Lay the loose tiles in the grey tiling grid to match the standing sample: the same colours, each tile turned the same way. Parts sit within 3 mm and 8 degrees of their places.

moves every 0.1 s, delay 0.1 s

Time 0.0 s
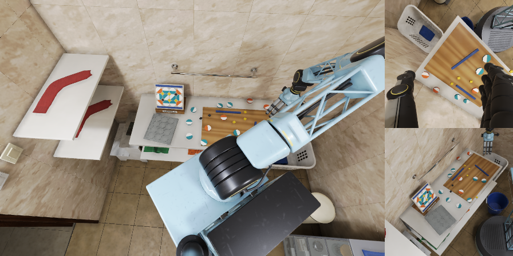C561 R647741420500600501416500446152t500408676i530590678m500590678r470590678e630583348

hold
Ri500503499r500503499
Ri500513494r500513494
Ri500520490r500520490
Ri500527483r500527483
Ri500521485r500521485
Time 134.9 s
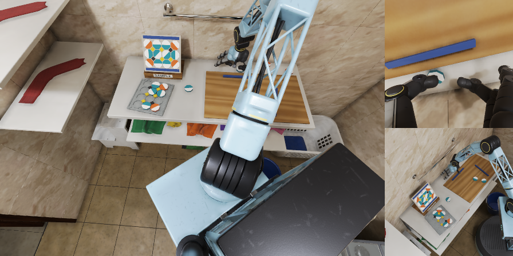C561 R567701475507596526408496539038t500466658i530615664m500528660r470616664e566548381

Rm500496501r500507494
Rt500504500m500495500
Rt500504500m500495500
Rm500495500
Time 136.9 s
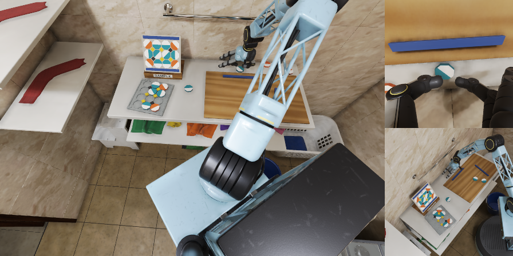C561 R578704479500596527402495517028t500474658i530624658m500525660r470625657e579555379

R501499500500498500500t500491501
hold
hold
Rt500499499
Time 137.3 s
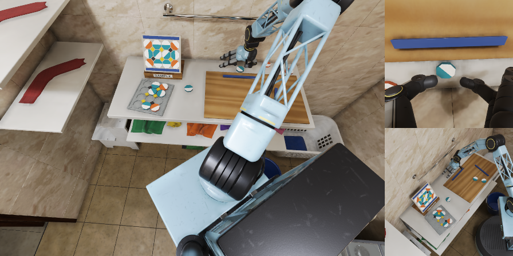C561 R579704479499596528401495514047t500464659i530624658m500534660r470625657e582556378

hold
hold
hold
R501503500
R503506501
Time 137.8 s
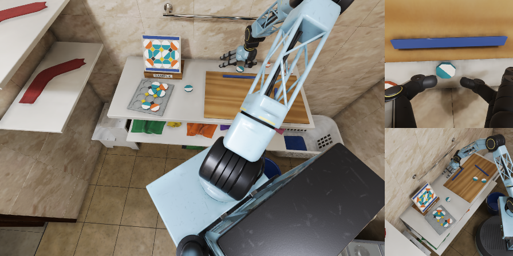C561 R579704479499596528401495514048t500463658i530624658m500534660r470625657e582556378

R504510501
R504511501
R502512501500501500500
R501511501t500501500m500499500
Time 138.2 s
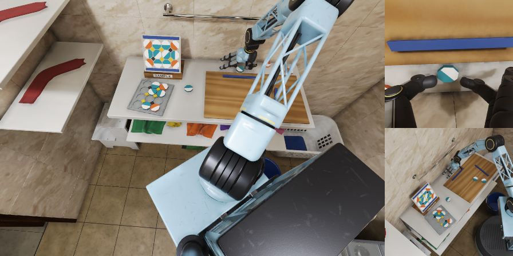C561 R580708480499596527401495514048t500463658i530624658m500534660r470625657e583558380

R500508500t500504500m500496500
Rm500495500
Rt500499501m500495500
R500500500t500502500m500499500
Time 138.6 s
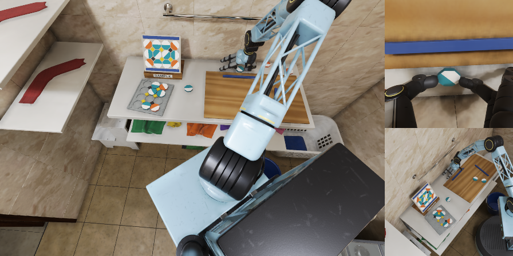C561 R580711480499596527401495515042t500466658i530624658m500531660r470625657e583560381

Rt500504499i500499500m500497498r500498502
Ri500496503m500497498r500493506
Rt500504499i500495504m500496498r500493506
Ri500497503r500492506
Ri500499501r500492506
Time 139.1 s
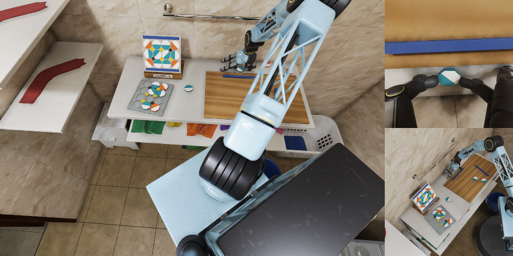C561 R581711480499596527401495515041t500466658i530616664m500531660r470619661e583560381

R500499500r500492506
R500498500i500498501r500492505
hold
hold
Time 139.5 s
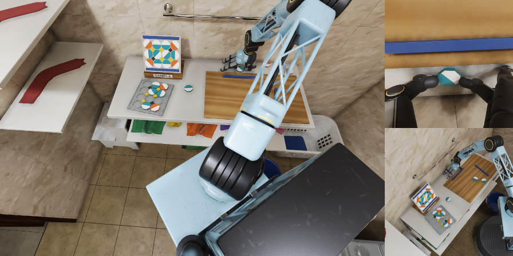C561 R580710480499596527401495515041t500467658i530615665m500531660r470610668e583560381

R500499500i500495503r500498501
Ri500494504
hold
Ri500495503m500496499
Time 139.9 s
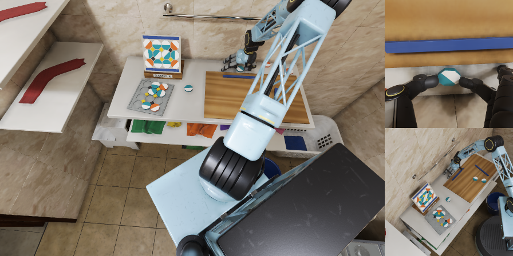C561 R580710480499596527401495515041t500467658i530611667m500531660r470606670e583560381

R500499499i500497502r500501500
R499496499t500502499i500499500m500497499r500503498
R495493498500503500500i500501499r500505497
R488489495500507500500i500504497r500505496
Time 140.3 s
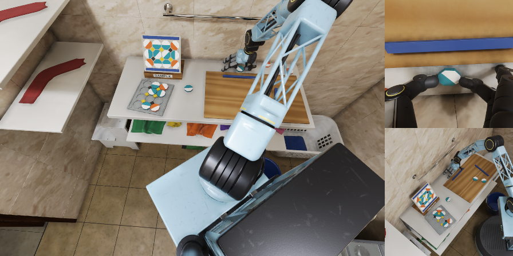C561 R580709480499596527401495515041t500467658i530609669m500531660r470607670e583560380

R477485490500514500500i500505497r500505497
R468482486500520499500i500505497r500505497e450470502
R462483484500524499500m500498499e446471502
R461485483499525499500i500503498r500503498e448475500
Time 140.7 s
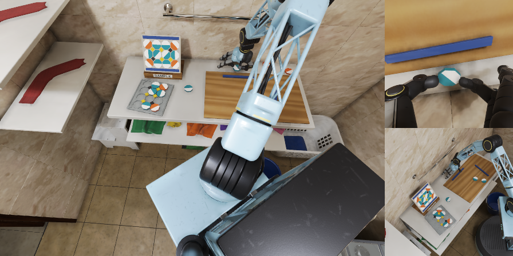C561 R572704476503596527406494533041t500467658i530614665m500531660r470614666e570551381

R462485483499525500500e452478498
R461487483499525500500e455482497
R460490482499525499500i500501499r500501499e460486498
R460493482499525499500r500501499e463490498
